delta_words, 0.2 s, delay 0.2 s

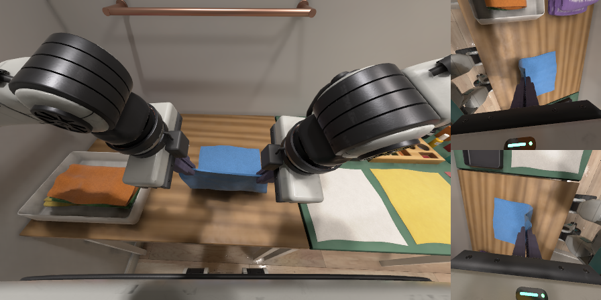R 89 324 185, -11 94 31, -4 31 -95, 4. L -88 311 201, 13 95 29, 4 -30 95, 3. Base. Head 0 50. Camera 1278, 0 77 64, 100 0 0

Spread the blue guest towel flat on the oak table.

R left 1 down 27 near 21 tipnear 5 close 4 L left 2 down 27 near 20 tipnear 6 close 2 B500500500
